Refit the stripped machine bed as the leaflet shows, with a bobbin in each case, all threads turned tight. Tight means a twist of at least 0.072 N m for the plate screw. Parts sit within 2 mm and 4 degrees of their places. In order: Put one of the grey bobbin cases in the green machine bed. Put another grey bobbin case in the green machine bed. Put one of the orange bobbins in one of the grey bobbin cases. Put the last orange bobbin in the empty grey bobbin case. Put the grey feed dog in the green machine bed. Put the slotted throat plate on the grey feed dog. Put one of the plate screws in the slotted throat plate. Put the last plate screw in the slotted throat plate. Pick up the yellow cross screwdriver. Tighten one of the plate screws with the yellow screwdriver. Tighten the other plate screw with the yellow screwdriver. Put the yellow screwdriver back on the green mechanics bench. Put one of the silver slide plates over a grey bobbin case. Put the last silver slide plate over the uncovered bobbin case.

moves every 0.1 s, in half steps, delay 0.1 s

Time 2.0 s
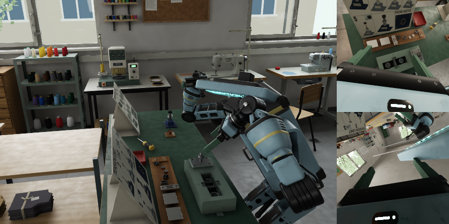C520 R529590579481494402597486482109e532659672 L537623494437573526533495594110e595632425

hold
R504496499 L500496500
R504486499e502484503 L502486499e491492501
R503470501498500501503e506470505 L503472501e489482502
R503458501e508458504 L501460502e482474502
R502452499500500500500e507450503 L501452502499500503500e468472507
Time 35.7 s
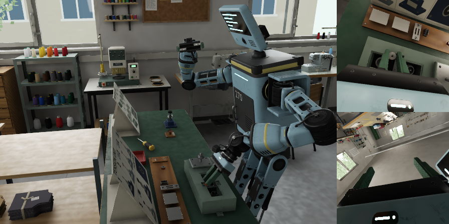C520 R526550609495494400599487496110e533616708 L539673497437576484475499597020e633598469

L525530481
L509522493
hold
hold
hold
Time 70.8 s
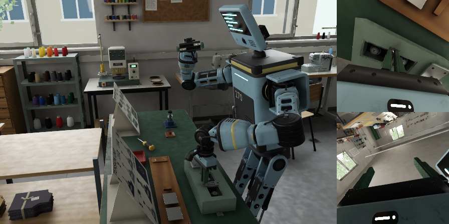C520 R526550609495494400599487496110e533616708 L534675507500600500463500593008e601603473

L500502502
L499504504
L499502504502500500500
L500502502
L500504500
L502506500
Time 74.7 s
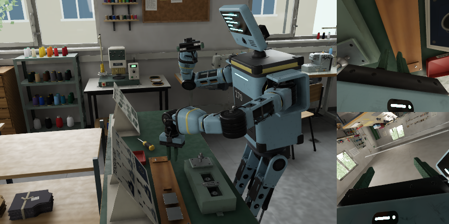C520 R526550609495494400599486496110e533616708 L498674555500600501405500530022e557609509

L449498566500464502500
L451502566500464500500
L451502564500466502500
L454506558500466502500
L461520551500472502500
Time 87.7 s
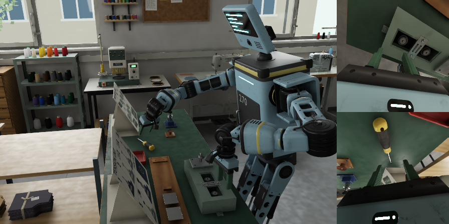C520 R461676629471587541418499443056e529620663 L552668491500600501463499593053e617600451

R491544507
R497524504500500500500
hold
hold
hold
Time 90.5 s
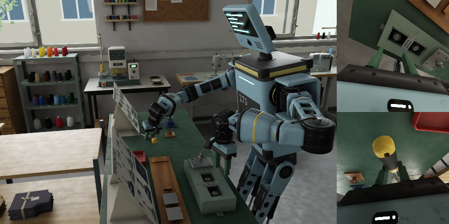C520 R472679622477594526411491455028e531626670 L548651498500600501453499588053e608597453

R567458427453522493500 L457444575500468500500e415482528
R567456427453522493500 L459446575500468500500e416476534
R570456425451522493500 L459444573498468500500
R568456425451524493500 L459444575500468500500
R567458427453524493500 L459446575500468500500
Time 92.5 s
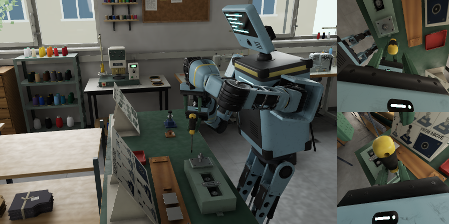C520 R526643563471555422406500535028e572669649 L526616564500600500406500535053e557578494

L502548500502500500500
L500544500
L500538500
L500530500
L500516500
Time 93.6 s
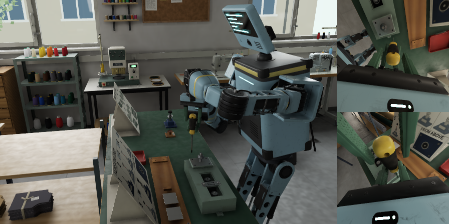C520 R526643563471555422406500535028e572669649 L527629564500600501406499534044e557585493

hold
hold
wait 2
R500500500500500500536
hold
hold
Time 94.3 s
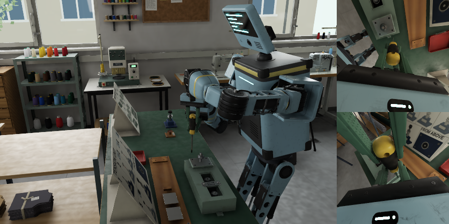C520 R526643563471555422406500535043e572669649 L527629564499600501406499534033e557585493

hold
hold
hold
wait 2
L488500474500472500500
L478500444498440500500
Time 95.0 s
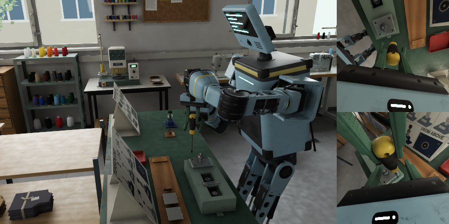C520 R526643563471555422406500535064e572669649 L525629562499600501403499526033e557585492

L476500426498420498500e528492458
L483500421498408498500e533490454
L500502433498402500500e533496456
L515504450498402500500e532498460
L524504457500402500500e534496461
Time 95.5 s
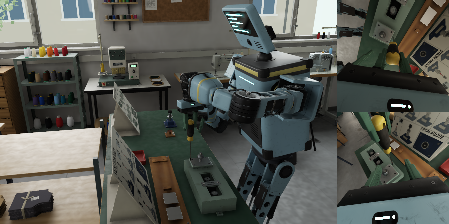C520 R526643563471555422406500534064e572669649 L524630544501600500417501444033e566584480

L528504458500400500500e538498459
L532506458500400500500e538500461
L532504458500400500500e542498462
L532506458500400500500e542500464
L532504458500400500500e543498466
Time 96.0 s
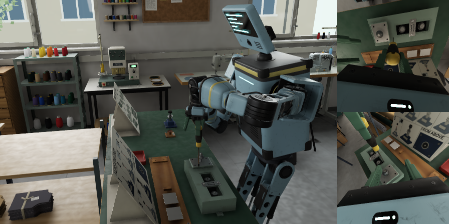C520 R526643563471555422406500534064e572669649 L532631532500600501499501400033e577584469

L532506458500400500500e543500468
L532504458500400500500e547500468
L532506460500400500500e547502470
L532506460500400500500e548502473
L532506458500400500500
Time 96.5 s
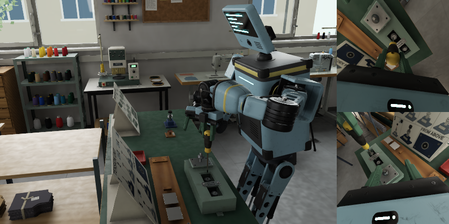C520 R526643563471555422406500534064e572669649 L541633520499600501581501441033e590584460

L530504458498400500500
L528506462498402500500
L525506467500410500500
L520508477500436500500
L514512484500464500500
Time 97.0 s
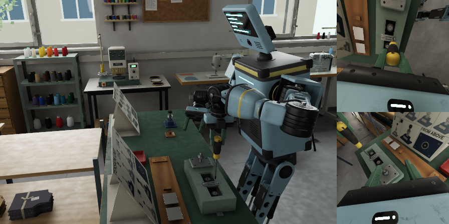C520 R526643563471555422406500534064e572669649 L548635511499600500598501520033e602587455

L507508491500484500500
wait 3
L500500500
hold
L500502500498500500500
L502502500
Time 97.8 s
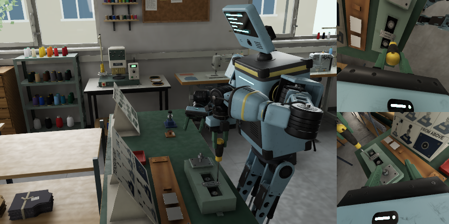C520 R526643563471555422406500535064e572669649 L549636510499600500596501527033e603587455

L502502500
hold
L500504500
L500506500
L498508500e500494500
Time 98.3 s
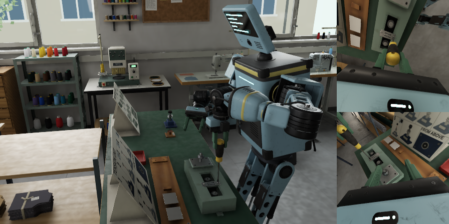C520 R526643563471555422406500535064e572669649 L550637510499600499596501527033e603587455

hold
L500508500
L500508500500500502500
hold
hold
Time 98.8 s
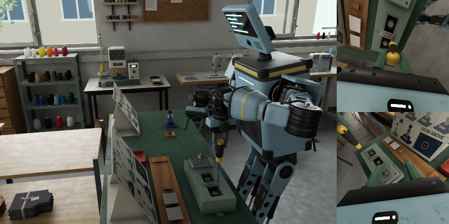C520 R526643563471555422406500535064e572669649 L550637510499600499596501527033e603586455

L498506500500548500500
L498506500500596498500
L498504500500612498500
L500504500500612500500
L500504500500612500500e507500497
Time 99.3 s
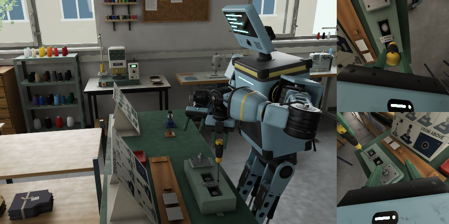C520 R526643563471555422406500535064e572669649 L549637510499600499587501451033e603588455

L500504500500612500500
L500504498500614500500
L500504498500614498500
L500504498500614498500e502504498
L500504498500612500500
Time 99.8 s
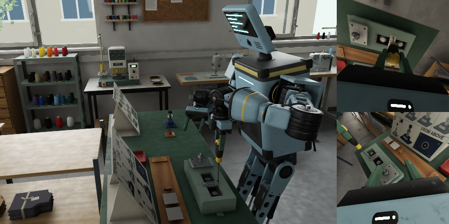C520 R526643563471555422406500535064e572669649 L549637510498600501499501400033e604588454

L500504498500612500500
L500506498500612500500e500502500
L500506498500614500500
L500506500500614500500
L500506500500612500500e496500501
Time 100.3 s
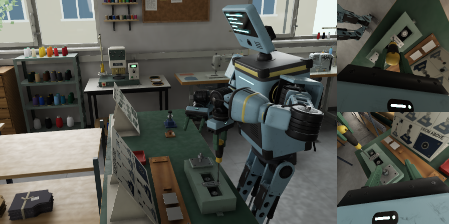C520 R526643563471555422406500535064e572669649 L549637510500600503412501453033e604589454

L500506498500612500500
L498506498500612500500
L498506498500612500500
L500506498500614500500
L500504498500614502500e498498502
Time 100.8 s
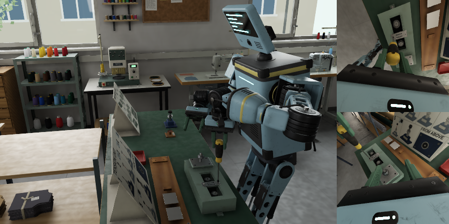C520 R526643563471555422406500535064e572669649 L549637510502600502416501554033e602590455

L500504498500612502500
L500506500500612500500
L498504500500614500500
L500504498500614500500e500500500
L500504498502612500500
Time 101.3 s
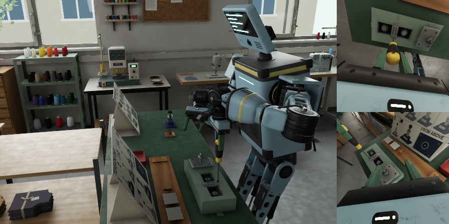C520 R526643563471555422406500535064e572669649 L549637510502600499508500600033e601590455

L500504498500604500500
L500500500500566500500
L498494498500516500500
L498492498500456500500
L500496500498410500500e500492500
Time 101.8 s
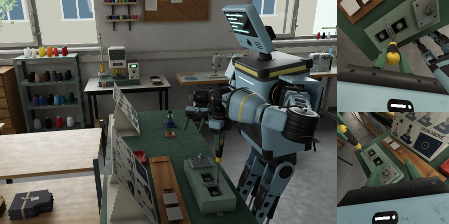C520 R526643563471555422406500535064e572669649 L549636510501600499542500591033e602590455

L502500502498392500500
L500498500500388502500
L500500500500388500500
L500500500500388500500e502494500
L500500500498388500500
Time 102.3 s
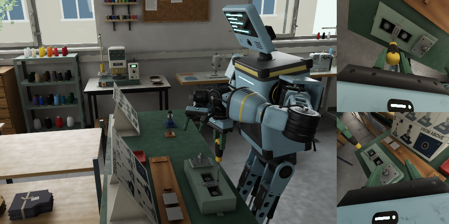C520 R526643563471555422406500535064e572669649 L549636510502600501441500581033e602589455

L500500500498388500500
L500500500500388500500
L500500500500390502500e504494501
L500500500498390500500
L500498500500388500500
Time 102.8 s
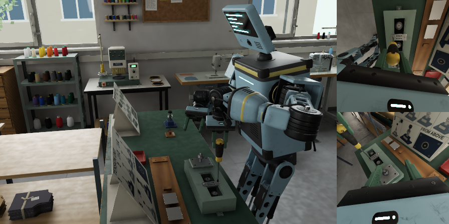C520 R526643563471555422406500535064e572669649 L549636510500600502401501488033e603589454

L500500500500388500500
L500500500500388500500e502492500
L500500500500388500500
L500500500498388500500
L500500500498388500500
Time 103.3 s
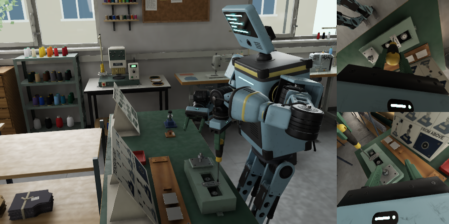C520 R526643563471555422406500535064e572669649 L549636510499600501462501407033e604588454

L500500500500388500500e500494502
L500500500500390500500
L500498500500390500500
L500500500500388500500
L500500500498394502500e498492502
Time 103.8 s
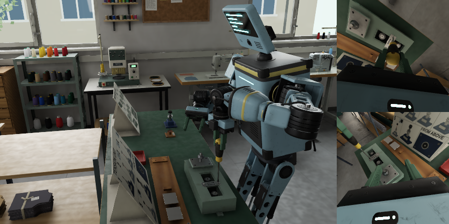C520 R526643563471555422406500535064e572669649 L549636510499600500563501422033e603588454

L500500502498420500500
L500500502500454500500
L500506500500480500500
L500510498
L500508500
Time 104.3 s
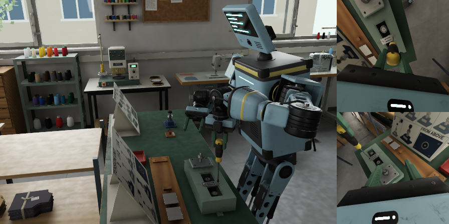C520 R526643563471555422406500535064e572669649 L549637510499600499589501454033e603587455

L500504500500500500500
hold
hold
L500504500500550500500
L500504500502598500500
L500504498502614500500
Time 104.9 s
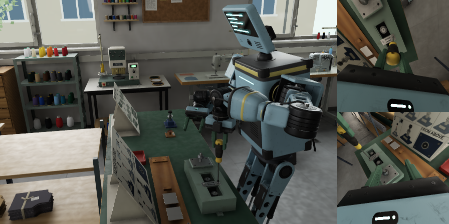C520 R526643563471555422406500535064e572669649 L549637510498600499574501433032e603588455

L500504498500616500500e504500499
L500504500500616500500
L500504498500616500500
L500504498500616500500
L500504498500616500500e500500500
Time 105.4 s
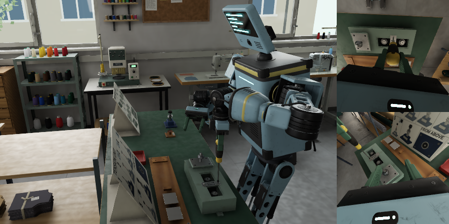C520 R526643563471555422406500535064e572669649 L549637510498600502475501403032e604589454

L500504498500616500500
L500504498498616500500
L500504500498618500500
L498504498500618500500e496500501
L498504498500618500500
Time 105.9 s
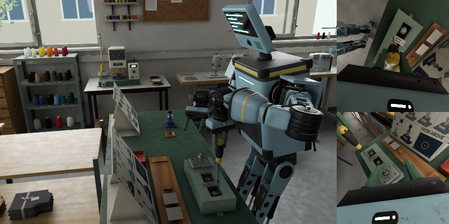C520 R526643563471555422406500535064e572669649 L549637510501600502403501477032e603589454

L500504498500616502500
L500504498500616502500
L498504498500616500500e496498501
L498504500500618500500
L500504500500618500500
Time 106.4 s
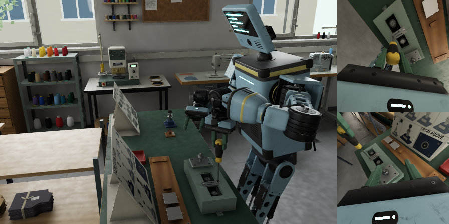C520 R526643563471555422406500535064e572669649 L549637510502600501435500576032e602589455

L500504500500618502500
L500504498500616500500e500500500
L500504498502616500500
L498504498500608500500
L500498500500568500500
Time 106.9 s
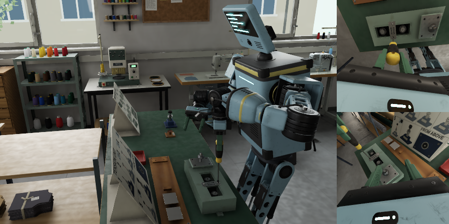C520 R526643563471555422406500535064e572669649 L549637510502600499537500593032e602590455

L500494500500516500500
L498492498500458500500
L498496500500410500500e500492500
L500500500498392500500
L500500500498388500500
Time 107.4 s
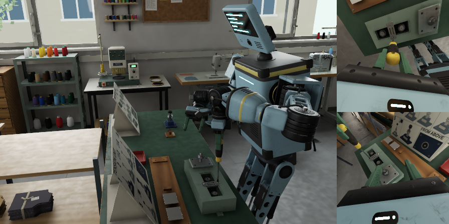C520 R526643563471555422406500535064e572669649 L549636510502600500512500599033e602589455

L500498500500388502500
L500500500500388502500e504492501
L500500500500388500500
L500498500498388500500
L500500500498388500500
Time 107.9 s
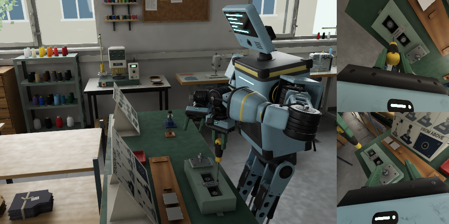C520 R526643563471555422406500535064e572669649 L549636510501600501419500559033e603589455

L500500500500388500500
L500500500500388500500e504494499
L500500500500388500500
L500500500500388500500
L500500500500390500500
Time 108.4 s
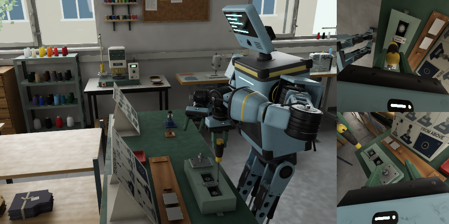C520 R526643563471555422406500535064e572669649 L549636510500600502410501457033e604588454

L500500500498388500500e502492500
L500500500498388500500
L500498502500388500500
L500500500500388500500
L500500500500388500500e500492500
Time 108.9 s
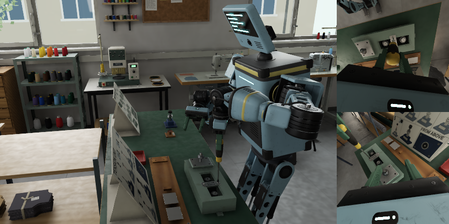C520 R526643563471555422406500535064e572669649 L549636510499600501494501400033e604588454

L502500500500388500500
L500498500498388500500
L500498500498394502500
L500502500500422502500
L500502500500454500500
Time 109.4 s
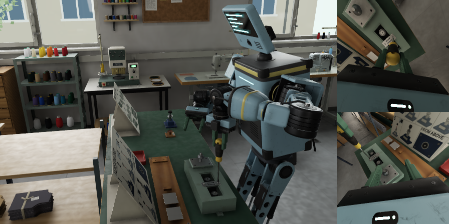C520 R526643563471555422406500535064e572669649 L549636510498600499581501442033e603587455

L500506500500480500500
L500510500
hold
L500504500
hold
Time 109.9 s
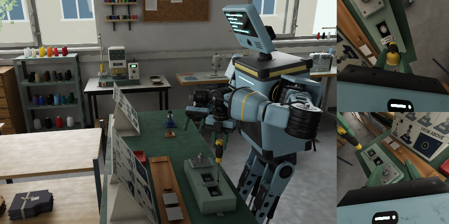C520 R526643563471555422406500535064e572669649 L549637510498600499589501454032e603587455

hold
L500504500500548500500e502496500
L498504500500598498500
L498504498500614498500
L500504498500614500500
L500504498500616500500e504500499
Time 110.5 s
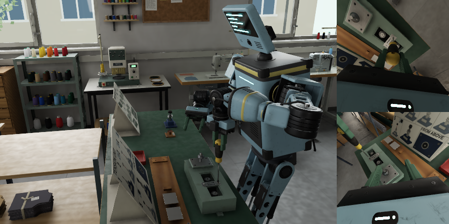C520 R526643563471555422406500535064e572669649 L549637510498600500540501408032e604588454

L500504498500616500500
L500504498500618500500
L500504498498618500500
L500504498498616500500e496500501
L500504498498616500500
